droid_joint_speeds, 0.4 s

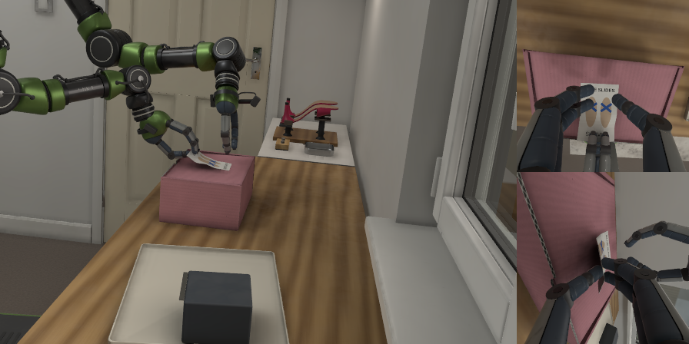R joints -37 1 98 -15 -83 44, 555 -12 150, 88 -11 -47, 47 -6 88, 0, tips 0 -7 145, 12 6 146, -12 6 146. L joints -17 32 67 38 -86 100, 649 -23 175, 11 -1 -99, -12 -99 0, 25, tips 0 22 146, 12 -21 147, -12 -20 146. Torso joints 690. Base. Camera 657 -1600 555, 5 96 -27, 100 -2 9

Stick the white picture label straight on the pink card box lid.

[0.00, 0.00, 0.00, 0.00, 0.00, 0.00, 1.00, 0.000, -0.008, 0.000, 0.000, 0.008, 0.003, 0.000, 0.011, 0.003, 0.01, -0.03, -0.20, 0.02, 0.09, -0.12, 0.80, 0.000, 0.000, 0.000, 0.000, 0.000, 0.000, 0.000, 0.000, 0.000, 0.000, 0.000, 0.000, 0.000]
